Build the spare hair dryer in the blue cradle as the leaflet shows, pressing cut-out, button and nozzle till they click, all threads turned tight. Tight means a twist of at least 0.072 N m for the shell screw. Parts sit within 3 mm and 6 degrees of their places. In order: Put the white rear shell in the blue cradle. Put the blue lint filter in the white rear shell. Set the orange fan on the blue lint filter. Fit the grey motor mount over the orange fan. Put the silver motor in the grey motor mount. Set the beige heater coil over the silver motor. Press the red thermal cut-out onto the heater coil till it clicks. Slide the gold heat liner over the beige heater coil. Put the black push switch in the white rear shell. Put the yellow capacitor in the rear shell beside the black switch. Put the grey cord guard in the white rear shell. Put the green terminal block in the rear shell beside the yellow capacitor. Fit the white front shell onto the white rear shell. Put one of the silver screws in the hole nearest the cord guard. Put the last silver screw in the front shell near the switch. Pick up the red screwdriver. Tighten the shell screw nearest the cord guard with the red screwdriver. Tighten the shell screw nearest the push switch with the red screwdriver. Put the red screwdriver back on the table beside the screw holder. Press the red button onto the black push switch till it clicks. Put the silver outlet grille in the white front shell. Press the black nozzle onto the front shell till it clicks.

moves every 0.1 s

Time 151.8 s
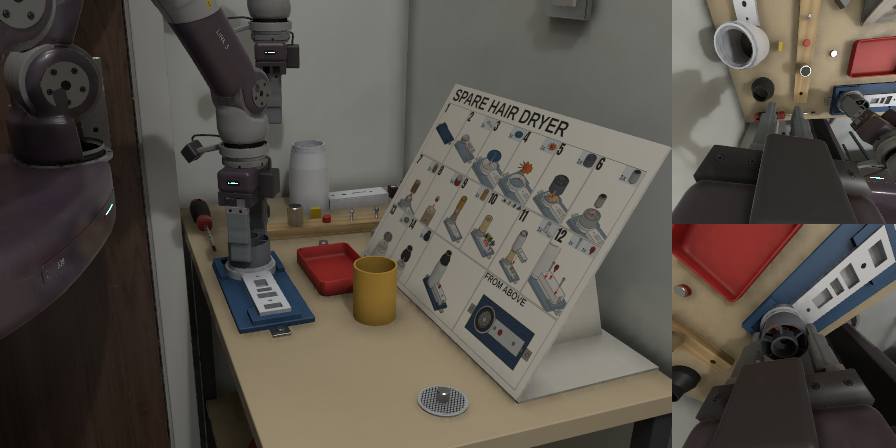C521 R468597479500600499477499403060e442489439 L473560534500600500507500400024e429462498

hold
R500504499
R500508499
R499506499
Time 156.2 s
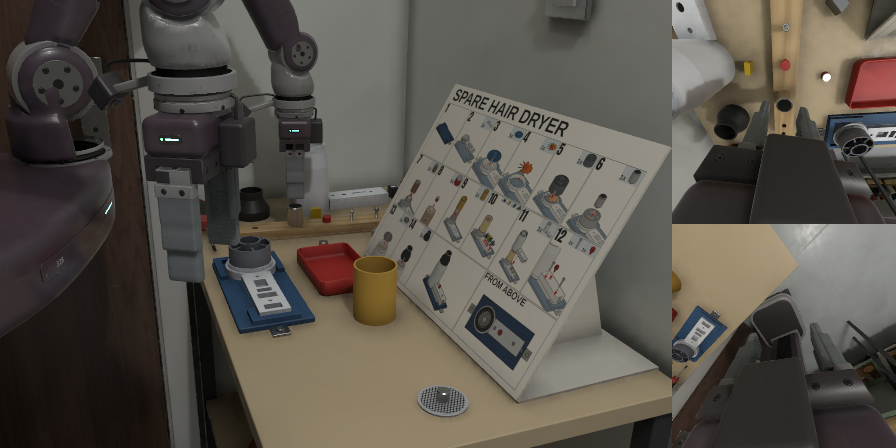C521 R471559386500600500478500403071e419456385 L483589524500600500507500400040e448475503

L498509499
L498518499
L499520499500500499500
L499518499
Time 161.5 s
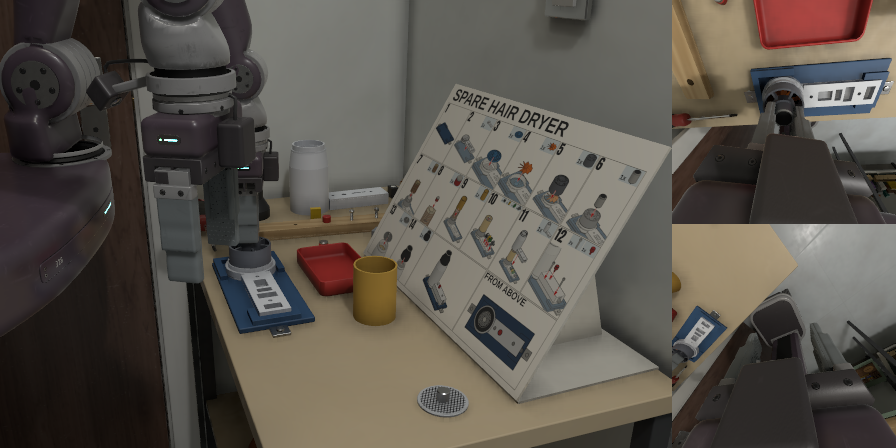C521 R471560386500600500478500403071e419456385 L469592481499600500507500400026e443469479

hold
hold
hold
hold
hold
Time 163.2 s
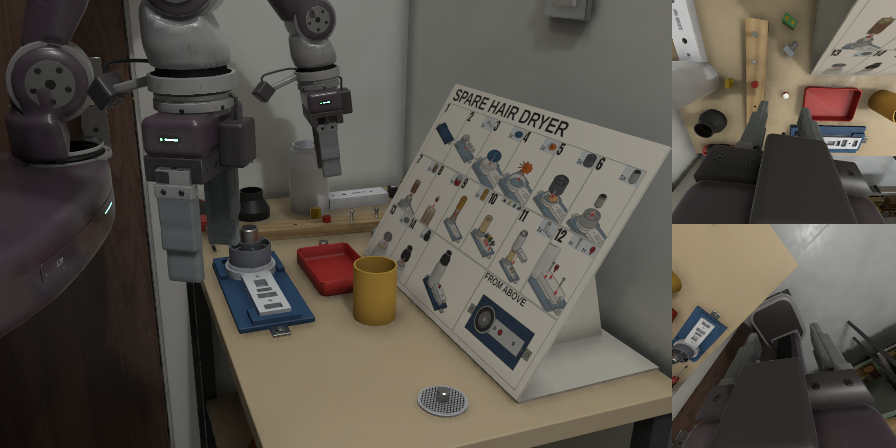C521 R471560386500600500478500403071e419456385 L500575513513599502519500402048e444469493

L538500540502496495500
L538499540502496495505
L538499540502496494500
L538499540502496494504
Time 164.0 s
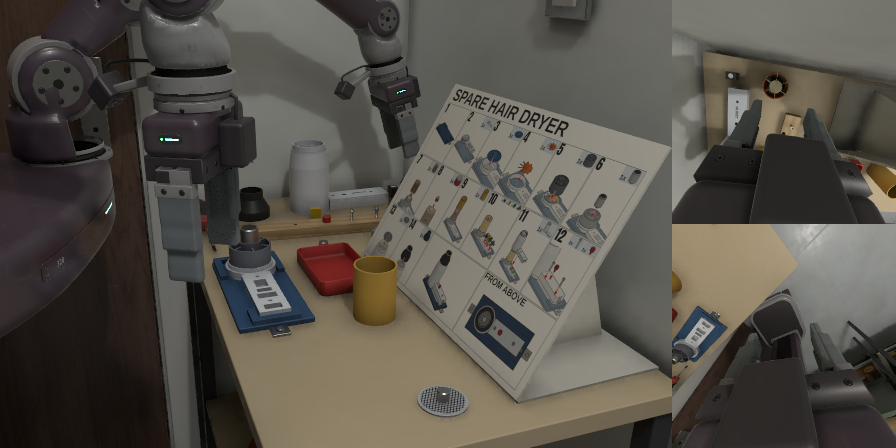C521 R471559386500600500478500403071e419456385 L532576548525596508531500405061e462489510

L521516522
L508521508
L501515501
L499506500
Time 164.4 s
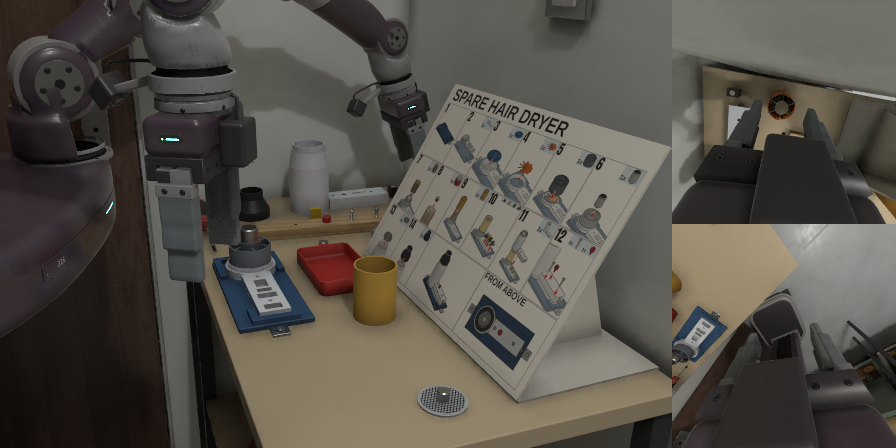C521 R471559386500600500478500403071e419456385 L536583552527596509532500405061e466498514

hold
L499500499
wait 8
L499498499
hold
hold
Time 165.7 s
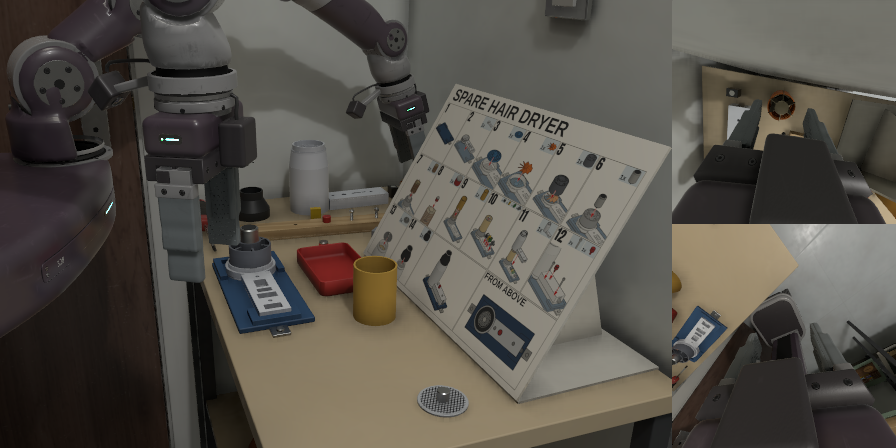C521 R471560386500600500478500403071e419456385 L535584552527596509532500405061e466498514

L499499499
L499500499
L498507499
L497514500500500499500
L498517501
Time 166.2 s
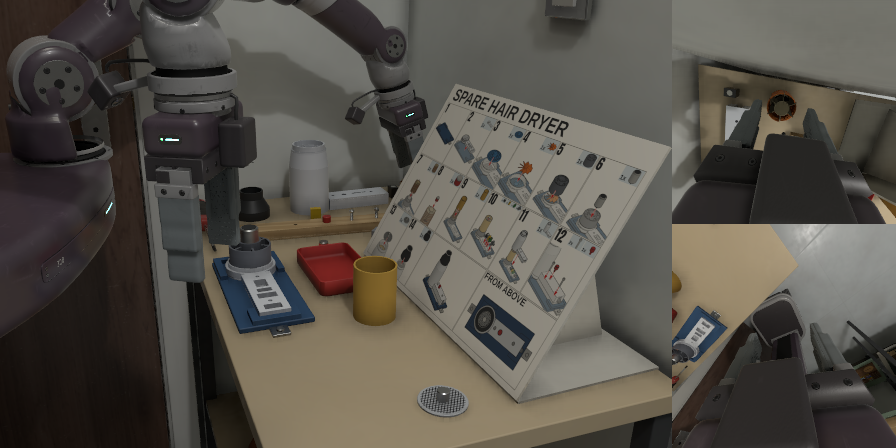C521 R471560386500600500478500403071e419456385 L535587552528596509532500405061e467499514

L499517500
L499516499
L499513499
L499507499
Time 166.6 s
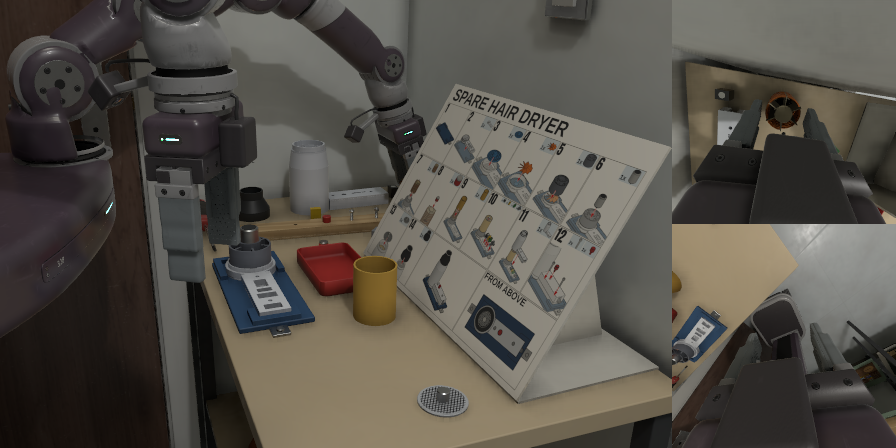C521 R471560386500600500478500403071e419456385 L535595552528596509532500405061e468504515

hold
hold
hold
L499498500501500500460
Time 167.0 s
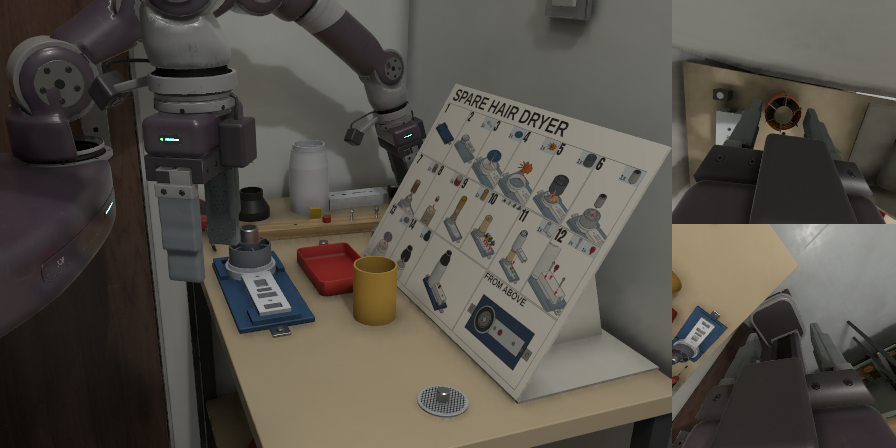C521 R471559386500600500478500403071e419456385 L535596552528596509532500405061e468504515

L499498500501500500460
L499498499500500500460
L500499499500500500490
L500499500500500500490
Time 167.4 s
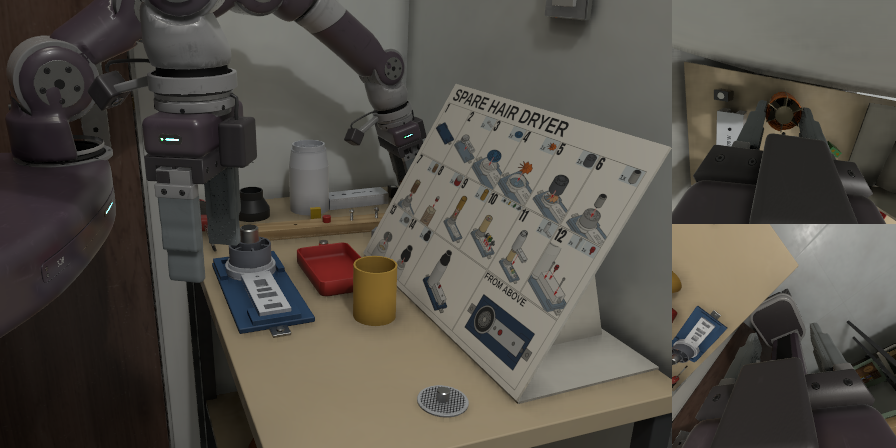C521 R471560386500600500478500403071e419456385 L535595552528596510532500405049e468504515

L499499499500500500490
hold
hold
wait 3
L499484500
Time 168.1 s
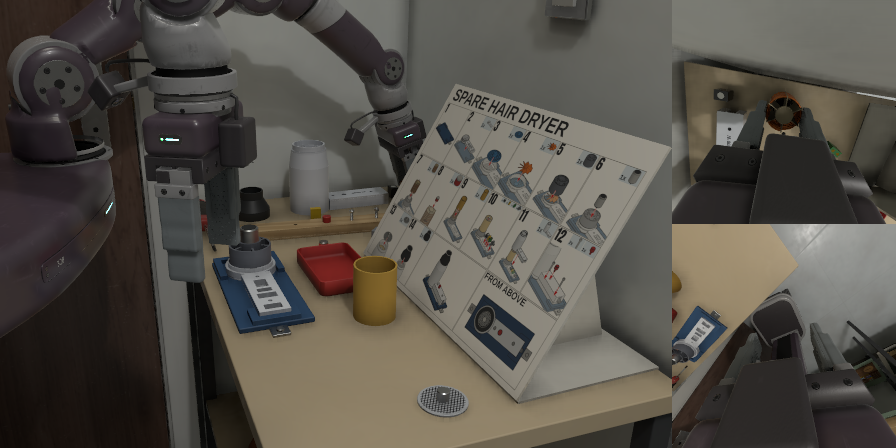C521 R471560386500600500478500403071e419456385 L535595552528596510532500405049e468504515

L497470498
L487465487500497500500
L476468475500494500500
L468476466500493500500
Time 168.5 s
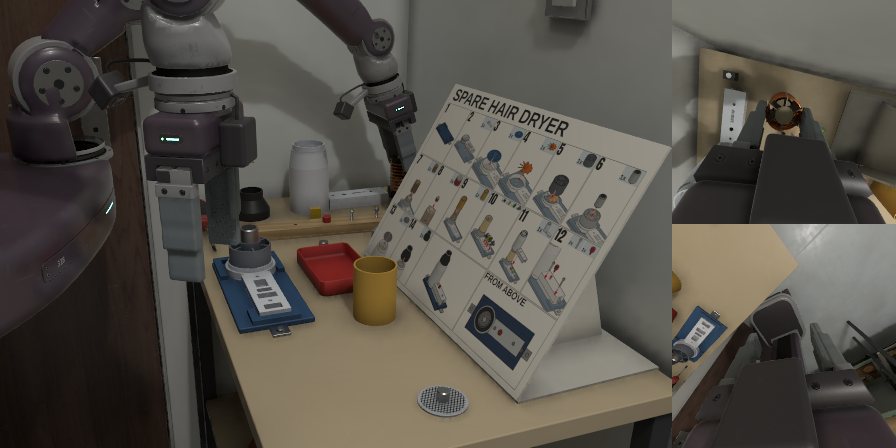C521 R471559386500600500478500403071e419456385 L530582547528595512537500407049e462491510

L464484462499493501500
L463489461499492501500
L462490461500492501500
L461490460500492501500
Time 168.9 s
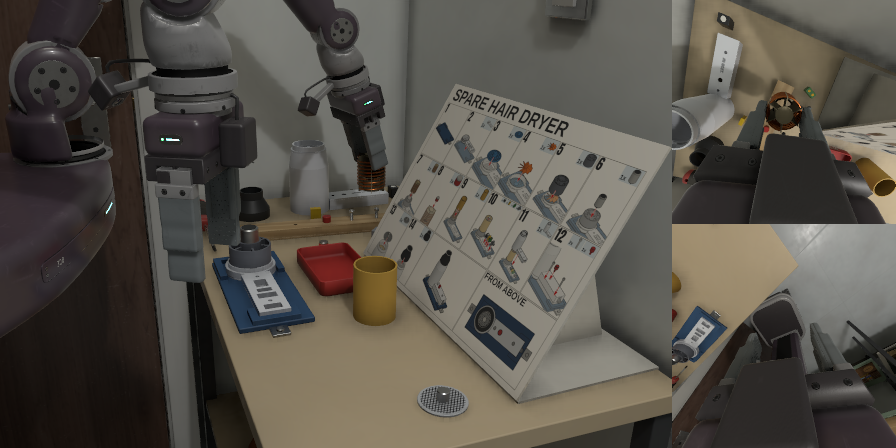C521 R471560386500600500478500403071e419456385 L515577530527595515547501412049e452476499

L461489460499492501500
L462489461499492501500
L462490461499491501500
L462491461499491501500
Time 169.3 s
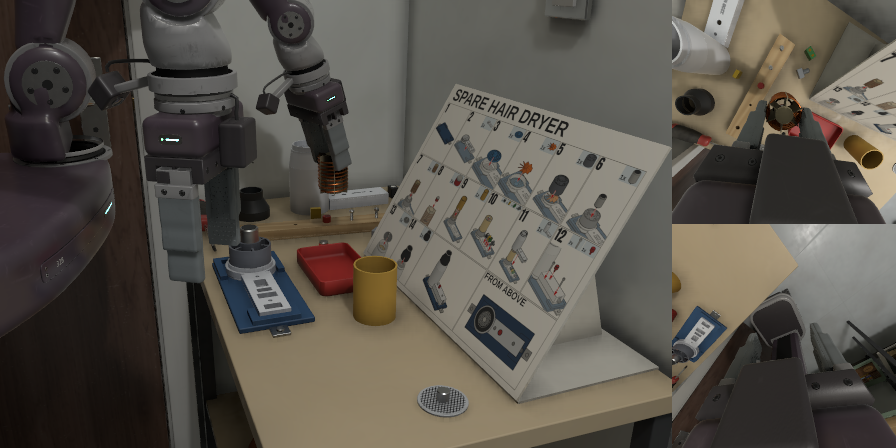C521 R471560386500600500478500403071e419456385 L497572511524595518560500420049e439466488

L462490461500492501500
L462490460500492501500
Re500501500 L461490461499492501500e467488484
Re499501500 L461491461499492501500e470487488
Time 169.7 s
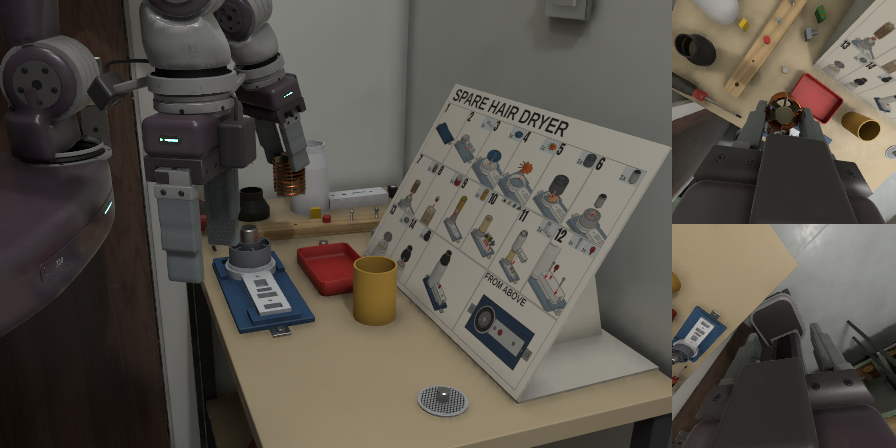C521 R471560386500600500478500403071e419456385 L481567493522595521569501428049e423461480

L463493462499492501500
L469504469499493501500
L477515477499495501500
L488519487
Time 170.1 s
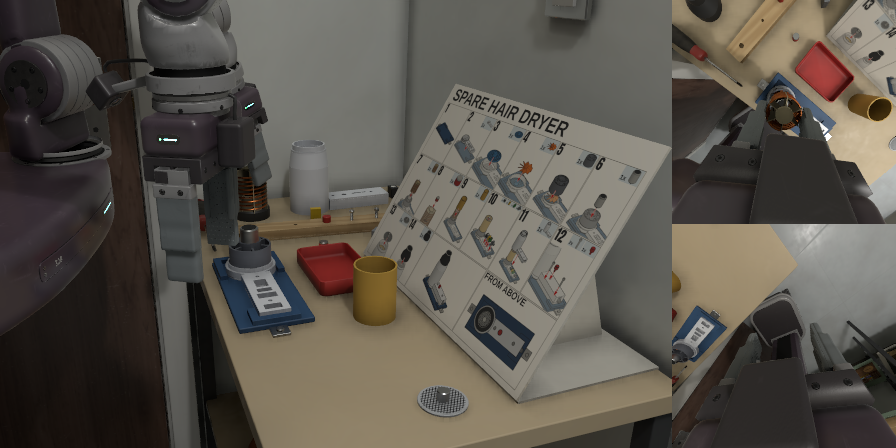C521 R471559386500600500478500403071e419457385 L469570481519595523575501434049e416460477

L496517495499499500500
L499511499
L499505500
L499502500
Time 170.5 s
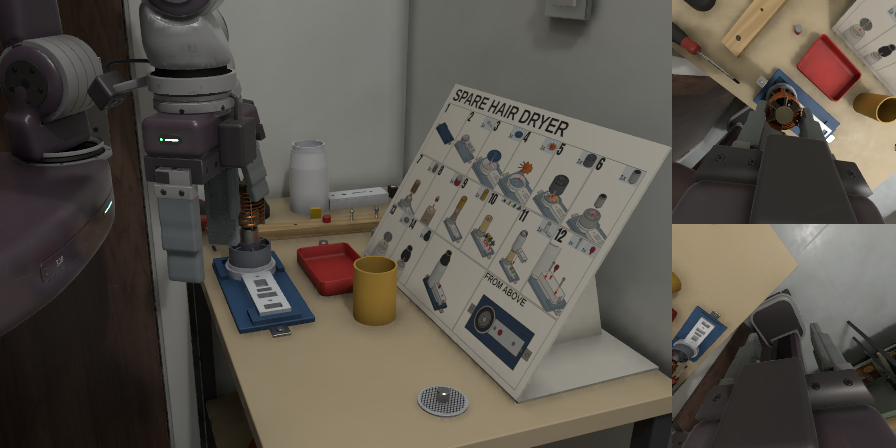C521 R471560386500600500478500403071e419457385 L469574481519596523576500435049e419462476

hold
hold
L500499500
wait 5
L500500501
hold
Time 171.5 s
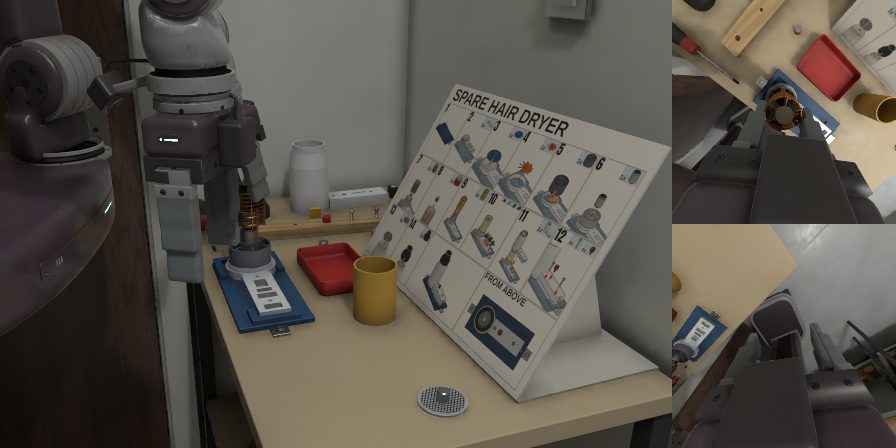C521 R471560386500600500478500403071e419457385 L469575481519596523576500434049e419462476

hold
hold
L500501500
L500504500500501500500
L499505500e507501499
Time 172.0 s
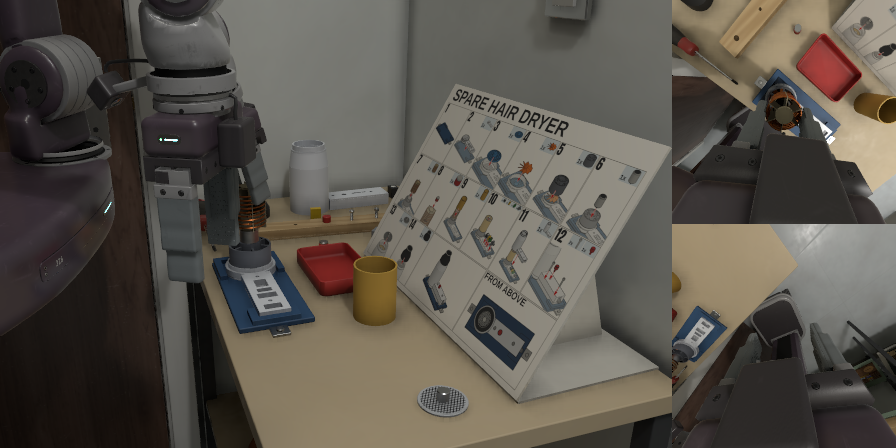C521 R471559386500600500478500403071e419457385 L469576481519596522575500434049e420463475

L499505501e507501498
L499503500e505501499
hold
hold
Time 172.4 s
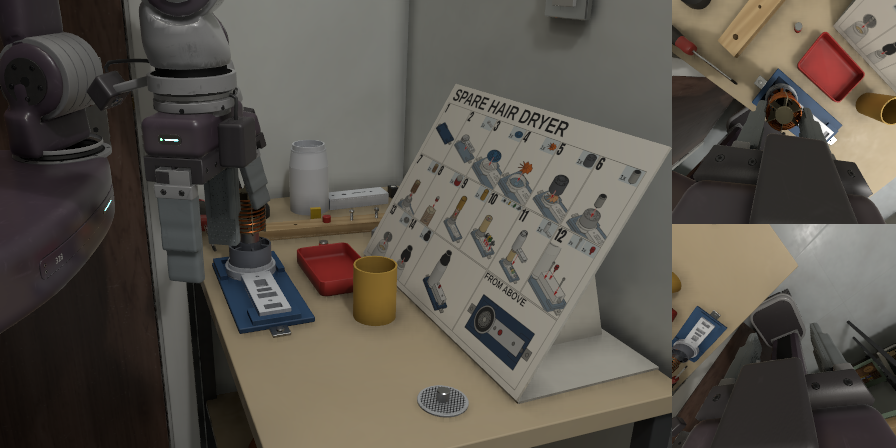C521 R471560386500600500478500403071e420456385 L469577481519596522575500434049e422463475

hold
Re494507500 L500504501e500505500
L500508500e504506499
L499509500
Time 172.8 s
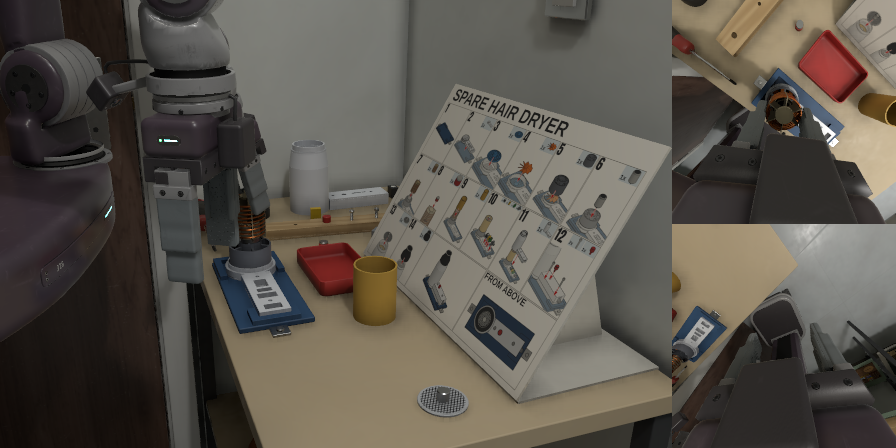C521 R471559386500600500478500403071e418458385 L469579481519596522575500434049e423464475

L500508500
L500506500
hold
hold
hold
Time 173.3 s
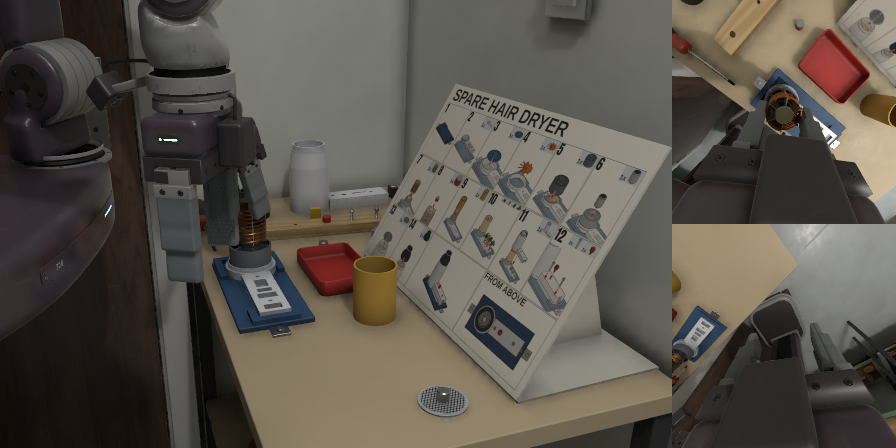C521 R471560386500600500478500403071e418458385 L469581481520595523575500434049e424465474

hold
L499501500
Re500501500 L499500500499500501510e505497499
hold
L500500500500500500500
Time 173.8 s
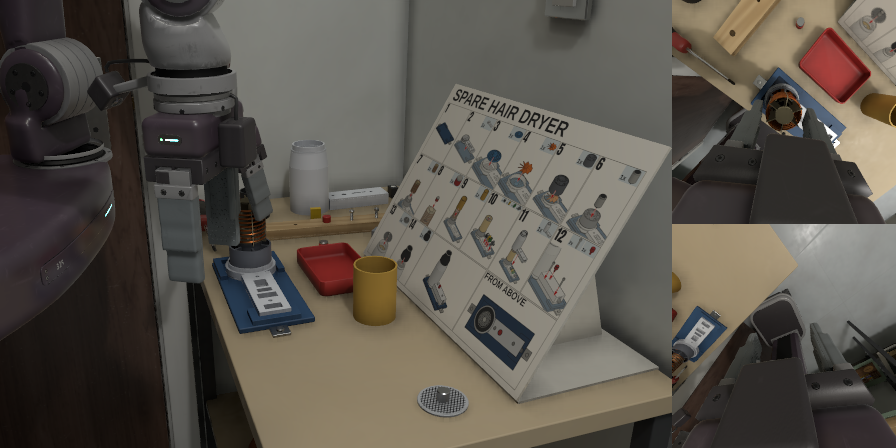C521 R471560386500600500478500403071e418458385 L469581481519596522575501434059e425465474

hold
hold
hold
L500489500
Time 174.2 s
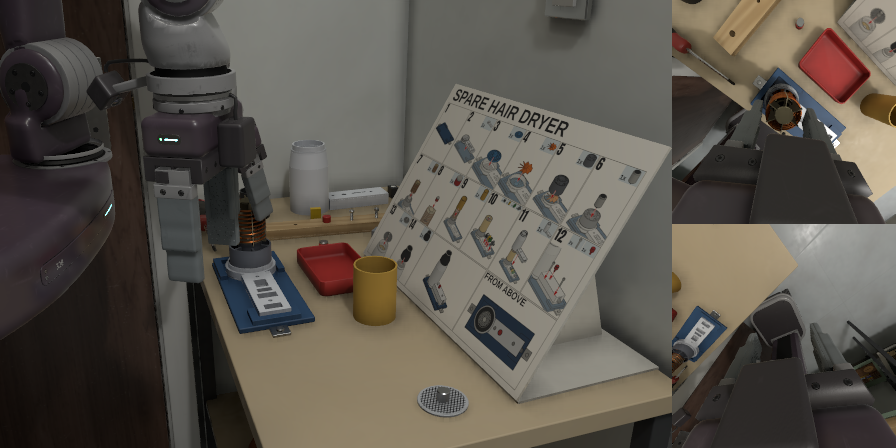C521 R471560386500600500478500403071e418458385 L469581481519596522575501434059e425465474

L500477501
L501468502
L504467505500500501484
L513485515497504504500
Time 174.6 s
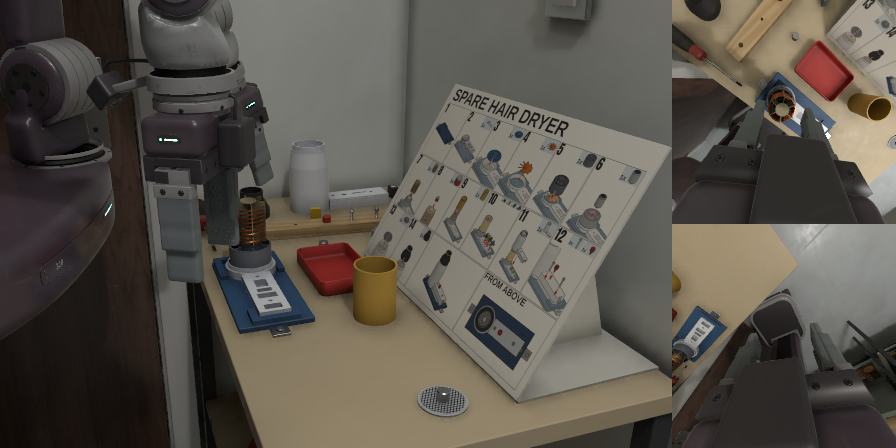C521 R471559386500600500478500403071e418458385 L471568482519596521574500433043e417459477

L524506525494508507477
L531520530493509507500
L532526532493508507500
L530528532494508507500
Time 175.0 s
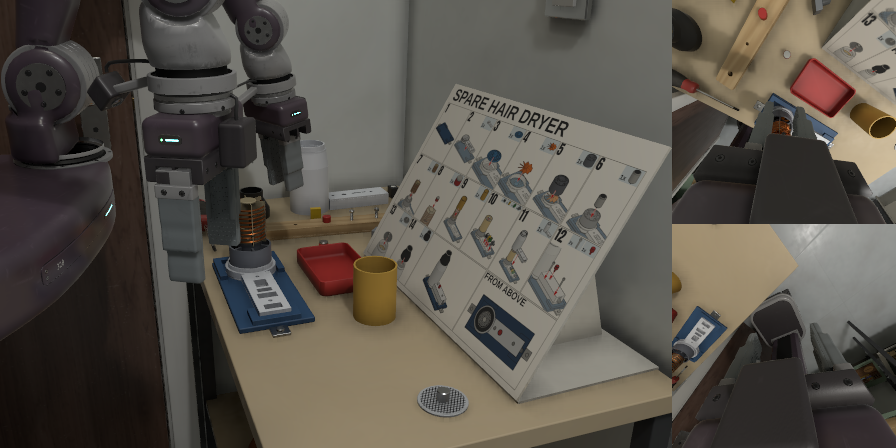C521 R471560386500600500478500403071e418458385 L483577496509599508565500424030e435462482

L529528531495509507500
L527529530495508506500
L523531526496507505500
L514530516498505503500
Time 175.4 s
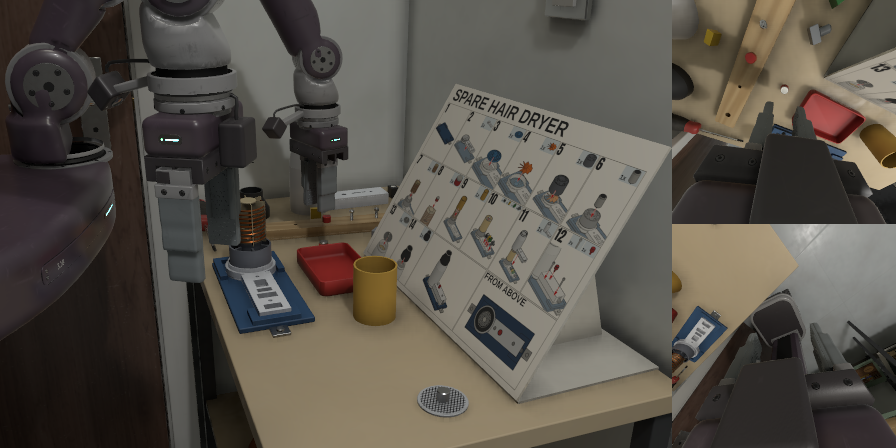C521 R471560386500600500478500403071e418458385 L493589507501600501557500418030e454475493

L504526506
L500516500
L499507499
hold
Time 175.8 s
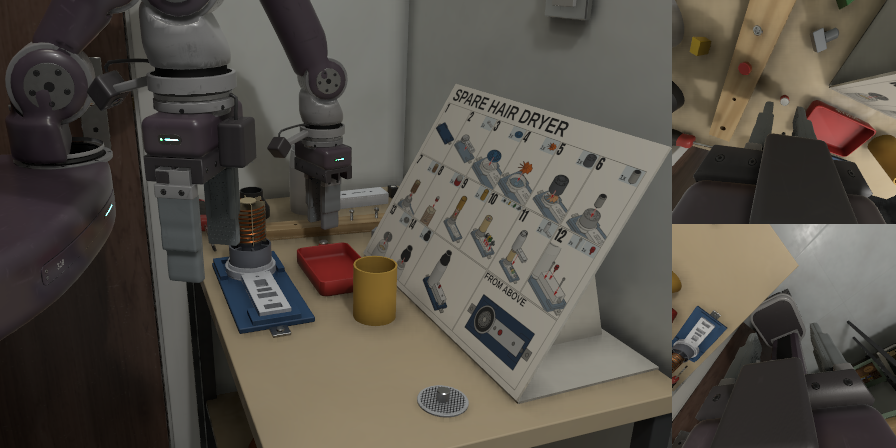C521 R471560386500600500478500403071e418458385 L495597508500600500556500417030e459480496

hold
hold
hold
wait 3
L500510500
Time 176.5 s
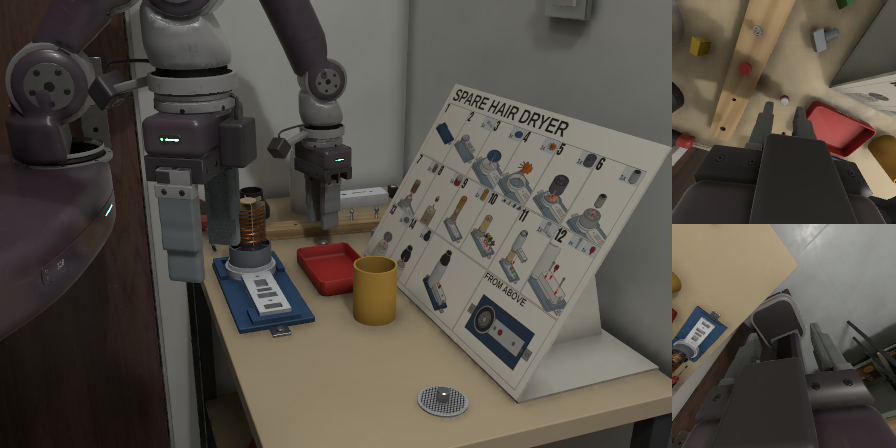C521 R471560386500600500478500403071e418458385 L495597508500600500555500417030e459480496

L500520500
L500521499
L500517499
L499510500
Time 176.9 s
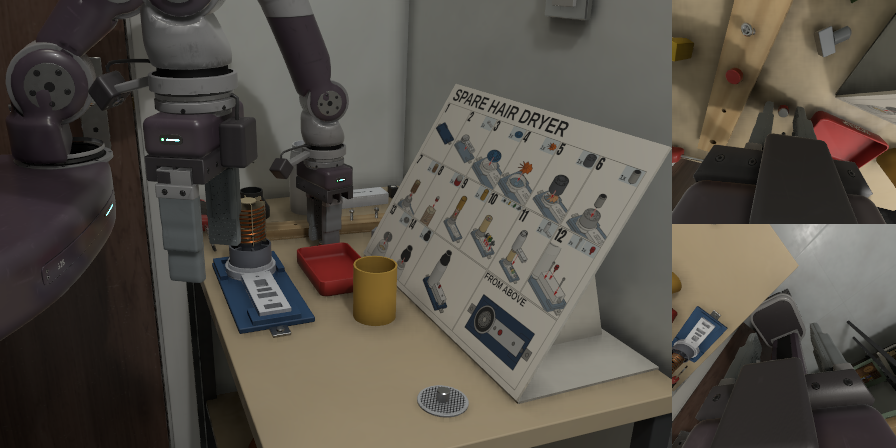C521 R471560386500600500478500403071e418458385 L495605508500600500555500417030e464486497

hold
hold
L499498499499500500470
hold
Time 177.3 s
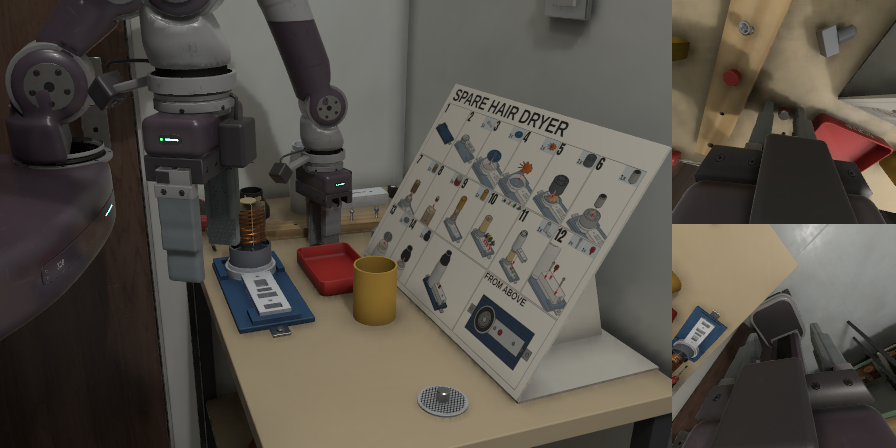C521 R471560386500600500478500403071e418458385 L495606508500600500555500417025e464487497

L499499500500499500500
hold
hold
hold
